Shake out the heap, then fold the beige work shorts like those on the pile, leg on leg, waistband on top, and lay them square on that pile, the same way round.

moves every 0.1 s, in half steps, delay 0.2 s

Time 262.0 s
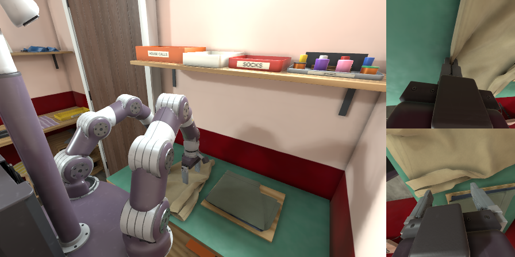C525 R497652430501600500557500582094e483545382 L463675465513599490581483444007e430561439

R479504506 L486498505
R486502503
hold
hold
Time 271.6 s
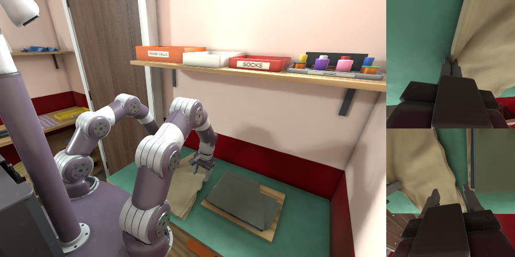C525 R509653433487599509581516444059e494548382 L460675466513599490581484444007e429561440

R492526505
R490530505
R490534505
R490534505500500500503
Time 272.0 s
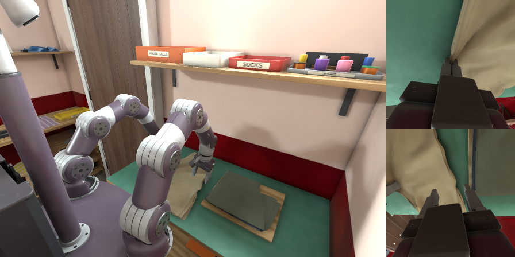C525 R509657433487599509582516445064e494550384 L460675466513599490581484444007e429561440

R490536505
R490532505
R492526505
R494520505
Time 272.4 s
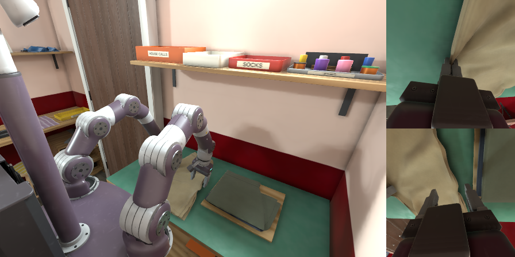C525 R507665435487599508582515445067e495555388 L460675466513599490581484444007e429561440

R496510500
R498502498502500500503
hold
hold
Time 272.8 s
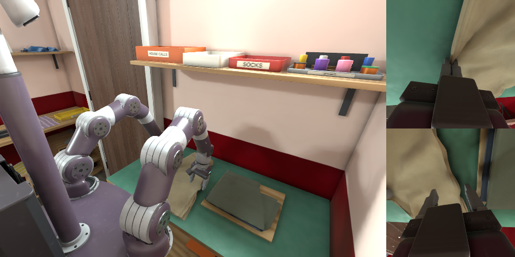C525 R506670436487599508582515445067e495558390 L460675466513599490581484444007e429561440

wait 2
R498500500
R498506500
R498510498
R498510498
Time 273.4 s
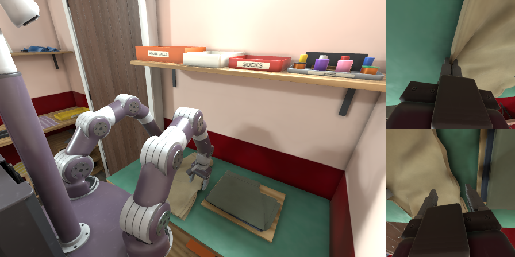C525 R506670436487599509582516445070e495558390 L460675466513599490581484444007e429561440

R498508498
R500510498
R500510500
R500510500
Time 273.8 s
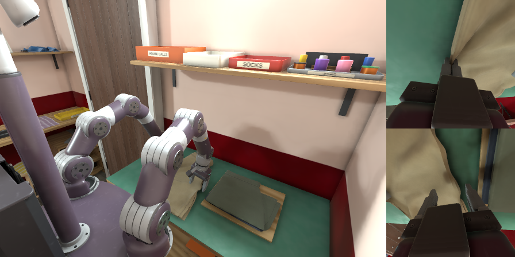C525 R506672436487599509582516445070e495560391 L460675466513599490581484444007e429561440

R498508500
R498508498
R498510498
R500510498
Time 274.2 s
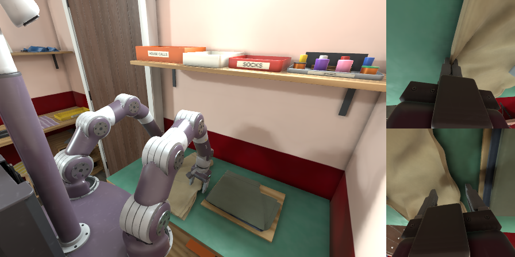C525 R506675436487599509582516445070e496562392 L460675466513599490581484444007e429561440

R500510500
R498510500
R498498498 L500500500500500500500
L500500500
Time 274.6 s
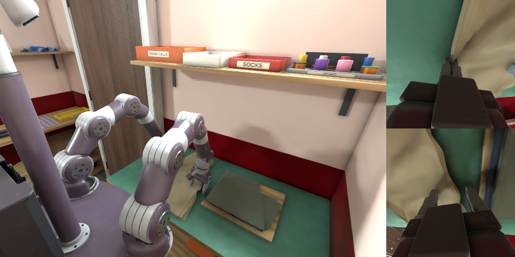C525 R506677436487599509582515445070e496563393 L460675466513599490581484444007e429561440

R500498500
hold
hold
hold
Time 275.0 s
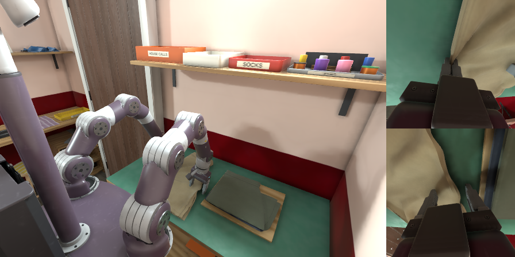C525 R506677436487599509582515445070e496563392 L460675466513599490581483444007e428561440

hold
R498502498
R498502500500500500489
R494502503
R492500503500500500491
R492500503
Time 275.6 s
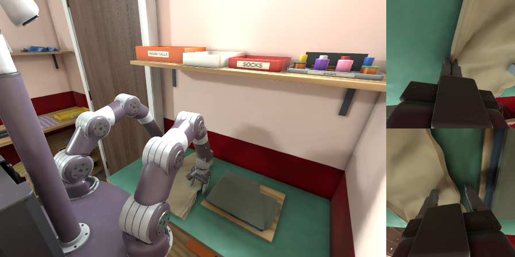C525 R506677436487599509582515445059e496563393 L460675466513599490581483444007e428561440

R492500503500500500489
R492500503
R494500503500500500490
R494502505
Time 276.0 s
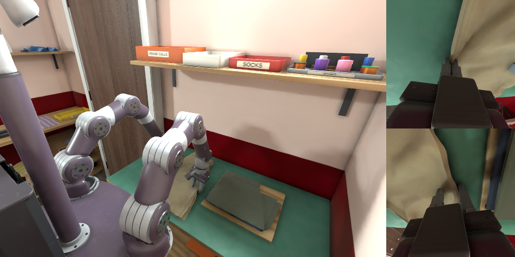C525 R505677436487599508582515444039e495563393 L460675466513599490581483444007e428561440

R492504505502500500490
R492504505
R490504503500500502490
R490504505
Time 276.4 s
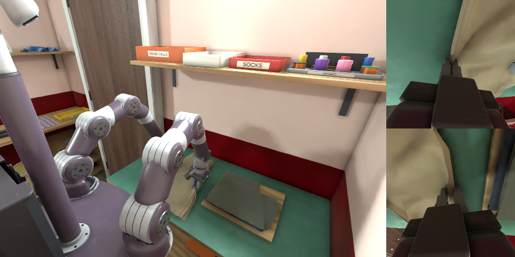C525 R504677437488599509582515444020e495564394 L460675466513599490581483444007e429561440

R490504505500500500494
R490504505500500500494
R492506501
R494504501
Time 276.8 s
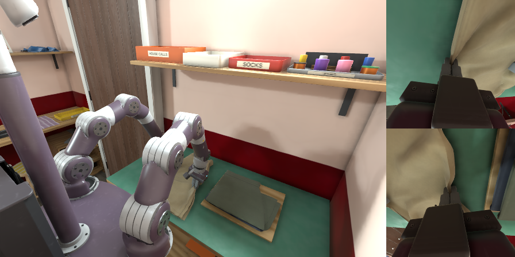C525 R503677438487599509582516444006e494564394 L460675466513599490581483444007e429561440

hold
R494502501500500500490
hold
hold
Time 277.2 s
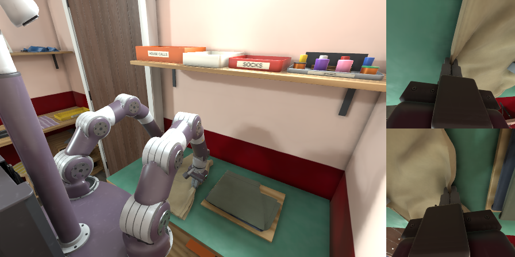C525 R502677438487599508582515444006e494564395 L460675466513599490581483444007e429561440

hold
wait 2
R498490498504500502500 L498492500502500498500
R498476498508500503500 L498486502504498496500
R498468498508500503500 L498478502501498494500
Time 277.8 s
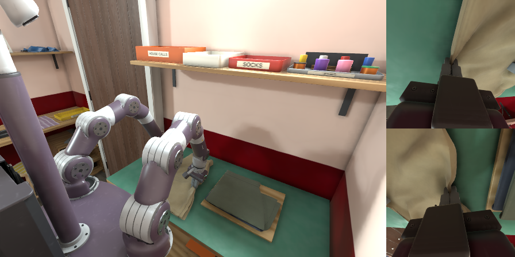C525 R502677439487599508582515444006e493564395 L460675466513599490581483444007e429561440

R498466498508502503500 L498472498501498492500
R500464498508502503500 L498466498501498492500
R500462498510502503500 L496460500501498490500
R500458498512502503500 L498456500501498488500
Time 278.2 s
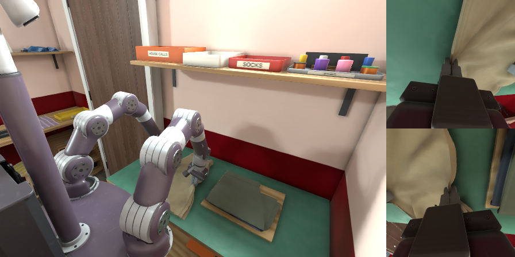C525 R502672439485598514581520445005e493559391 L460671467518598491581480445007e426557439

R500454498512502503500 L498454500503498488500
R500454498512502503500 L498454500505498487500
R500456500514502503500 L500454500505498485500
R500456500514502501500 L500456500503496486500
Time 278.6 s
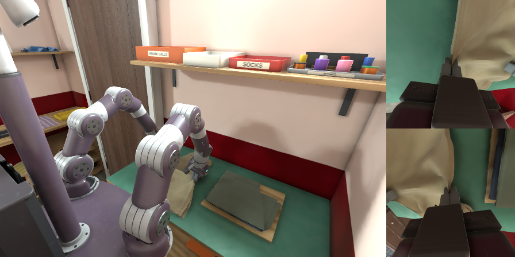C525 R502663439484596523580526446005e493553385 L460663467526596493580475446007e421551436

R500460500512504501500 L500460500503496488500
R500464500512504501500 L500464500505498489500
R500470498512502501500 L500468500505498489500
R500472500510502499500 L500472500503496492500
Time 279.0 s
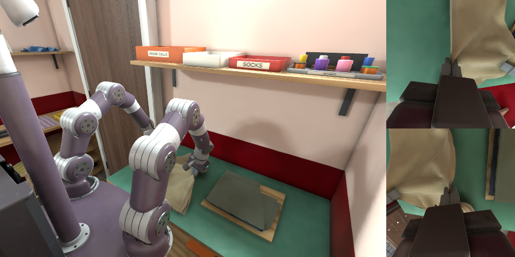C525 R502654439484593532578532447005e491547379 L460654467535593497579468447007e416546431

R500474500508502499500 L500474500503496494500
L500484500502498496500
R500494498
hold
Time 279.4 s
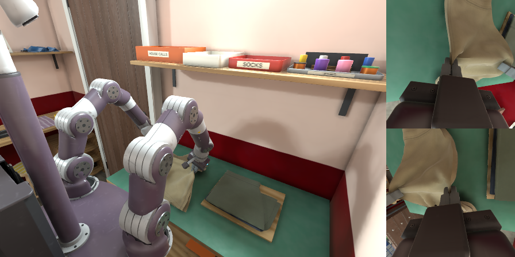C525 R502648439485591539578535448005e489544374 L460648468541591500578465448007e413542428

L498498498
R500498498502502500500
hold
hold
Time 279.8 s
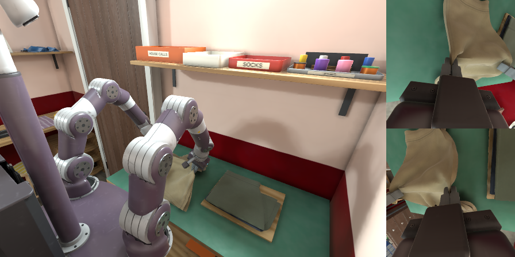C525 R502648439485591539577536448005e489544374 L460647468542591500577464448007e413542428

hold
R500480498504502500500 L500482498504500496500
R500462500508504497500 L500468498507498491500
R500456498510504497500 L500460498509496491500
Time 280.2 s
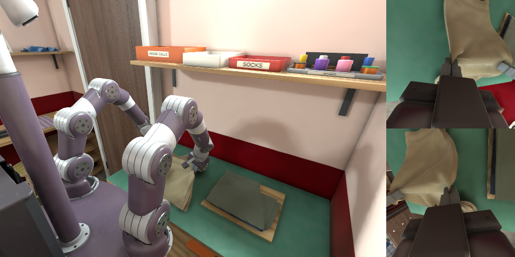C525 R503648439485590540577536447005e489544373 L460647468542591500577464448007e413542428

R500458498512504497500 L500458498507496491500
R502456502512506497500 L502454502507496491500
R502452504512506497500 L502452504509496489500
R504448504514506495500 L502448504509494489500
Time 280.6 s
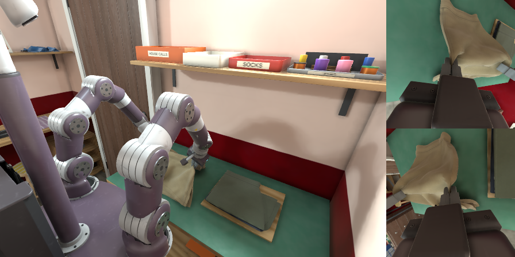C525 R503640439488588547576538448005e486540368 L460640468547588506576463447007e410538423

R505446506516506494500 L504444504511494489500
R505442508516506494500 L505442506511494489500
R507440507515506492500 L507440509511492489500
R509436511515508492500 L509436513513492487500
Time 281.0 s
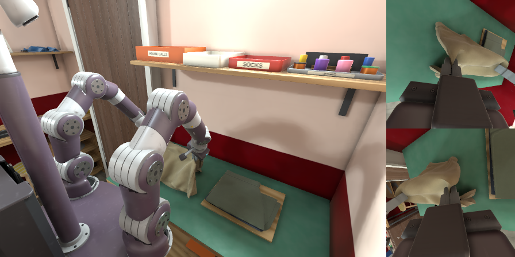C525 R504629441494583555575540448005e483536361 L461629469553583514576461448007e405534416

R512434515515508492500 L510432515515492486500
R514432519515508492500e488478481 L512432519513492489500e490494481
R516434522515508490500 L516434522513492489500e492490479
R519440526515508492500 L517440526513492489500e495490486
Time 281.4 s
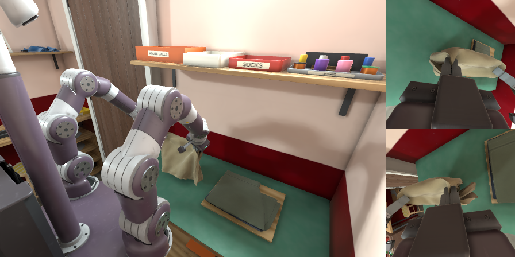C525 R506616444501577564575542449005e479532355 L463616472560576525575459448007e402530408

R521444526515508492500 L517444526513492491500
R521452526513508493500 L519452528511494493500
R521458526511508493500 L519458528509494493500
R521464528509506493500 L519464530509494493500
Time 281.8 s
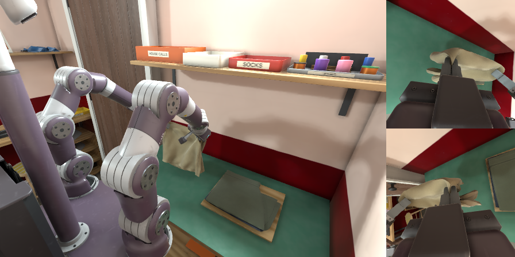C525 R510604449509569572575543449005e478529353 L467604478563569535575458448007e400528405

R523468528508504495500 L519468530507494493500
R521472528508504495500 L519474530508496495500
R521476526506504495500 L517476528508496495500
R521480524506504497500 L517478528506496495500
